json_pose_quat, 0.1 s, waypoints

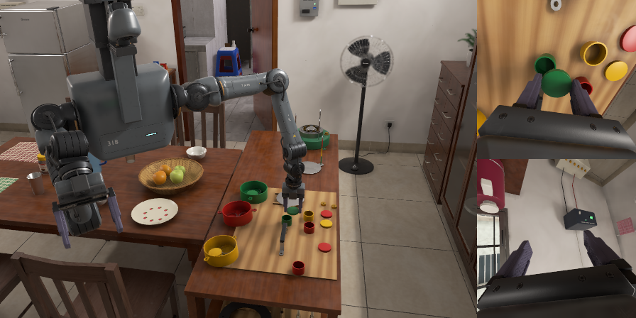R 674 -225 621, 78 0 -62, 0 100 0, 94. L 163 615 96, 0 0 -100, 59 81 0, 52. Base. Camera 1439 -257 1144, -80 39 -46, 45 89 -3
{"right": {"position": [0.674, -0.225, 0.621], "rotation": [0.435, -0.001, 0.901, 0.000], "gripper": 0.094}, "left": {"position": [0.163, 0.615, 0.096], "rotation": [0.001, -0.311, -0.950, -0.002], "gripper": 0.052}, "base": [0.000, 0.000, 0.000]}

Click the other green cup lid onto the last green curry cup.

{"left": {"position": [0.142, 0.601, 0.093], "rotation": [0.000, -0.335, -0.942, 0.002], "gripper": 0.042}}
